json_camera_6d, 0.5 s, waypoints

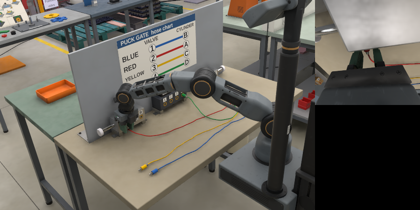R -140 102 1557, -3 80 60, 74 -38 55, 28. Base. Camera 911, -9 -86 -50
{"arm": {"position": [-0.140, 0.102, 1.557], "rotation": [-0.668, -0.462, 0.583, 0.743, -0.383, 0.548], "gripper": 0.028}, "base": [0.000, 0.000, 0.000]}

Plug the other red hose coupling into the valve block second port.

{"arm": {"position": [-0.130, 0.084, 1.540], "rotation": [-0.672, -0.459, 0.582, 0.740, -0.386, 0.550], "gripper": 0.028}, "base": [0.000, 0.000, 0.001]}
